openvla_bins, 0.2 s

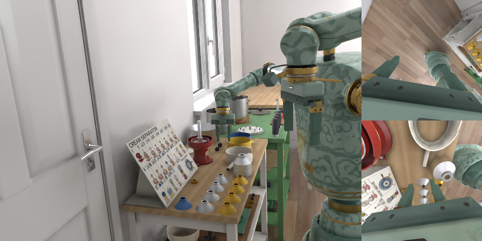R 207 90 1660, 3 100 3, 98 -3 -19, 42. L 277 27 794, 8 97 24, -16 -22 96, 110. Base. Camera 662, -8 -97 -24

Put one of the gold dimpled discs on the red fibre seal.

140 149 100 139 116 123 96 128 128 128 128 128 128 255 128 128 128
